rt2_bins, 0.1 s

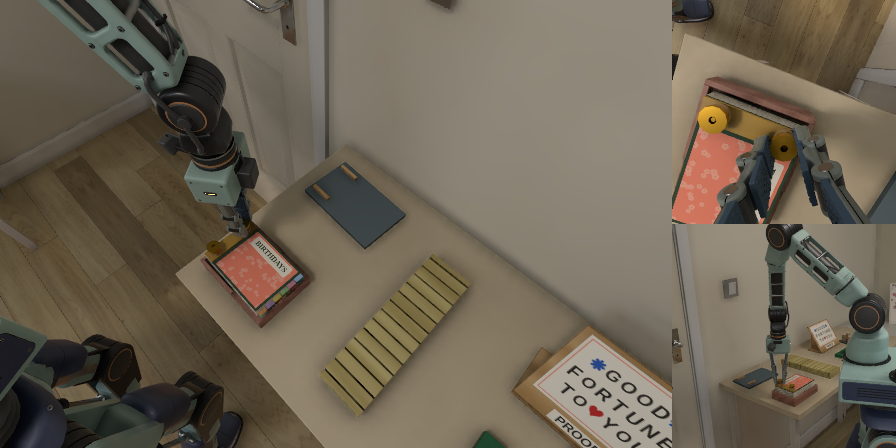R 384 -184 97, 1 1 -100, 98 22 1, 22. Base. Camera 109 -460 676, 49 17 -86, 35 -94 2

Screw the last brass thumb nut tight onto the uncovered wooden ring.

0 128 128 128 129 129 86 224 128 128 128
